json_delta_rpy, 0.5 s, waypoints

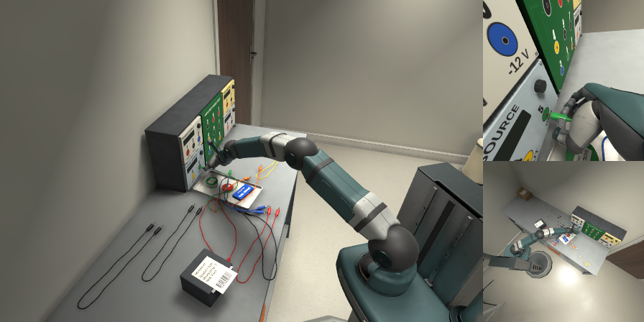R 450 -700 42, 73 -12 -68, -49 -79 -38, 2, tips 18 34 106, 19 57 109, 7 45 63. Base. Camera 545 382 857, -19 -79 -58, -97 23 0

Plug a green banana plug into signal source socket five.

{"arm": {"position": {"x": 12.1, "y": -6.2, "z": 0.6}, "rotation": {"roll": 0.6, "pitch": -0.2, "yaw": 0.0}, "grip": 0.00, "thumb": {"thumb_x": 1.4, "thumb_y": 9.0, "thumb_z": -4.5}, "index": {"index_x": 1.1, "index_y": -9.0, "index_z": -4.5}, "middle": {"middle_x": 0.0, "middle_y": 0.1, "middle_z": 0.0}}}
